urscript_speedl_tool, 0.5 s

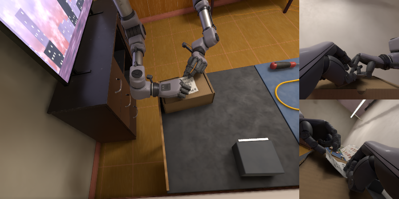R 50 600 402, 68 74 3, 74 -67 -10, 0, tips 21 44 80, 20 47 125, 5 43 75, -11 40 66, -27 38 60. L 58 574 477, -59 34 -73, -32 73 60, 16, tips 17 -31 124, 22 -63 125, 5 -63 125, -11 -40 66, -27 -38 60. Base. Camera 700, -17 83 53, 98 20 0

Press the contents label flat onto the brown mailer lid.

speedl(in_tool([0.010, 0.015, -0.019, 0.00, 0.00, 0.00]), a=5) # right
rq_move(255) # right
set_thumb([0.000, 0.000, 0.000]) # right
set_index([0.000, 0.000, 0.000]) # right
set_middle([0.000, 0.000, 0.000]) # right
set_ring([0.000, 0.000, 0.000]) # right
set_little([0.000, 0.000, 0.000]) # right
speedl(in_tool([-0.038, -0.026, -0.102, -0.20, 0.24, 0.12]), a=5) # left
rq_move(212) # left
set_thumb([0.000, 0.000, 0.000]) # left
set_index([0.000, 0.000, 0.000]) # left
set_middle([0.000, 0.000, 0.000]) # left
set_ring([0.000, 0.000, 0.000]) # left
set_little([0.000, 0.000, 0.000]) # left
set_base([0.000, 0.000, 0.000])
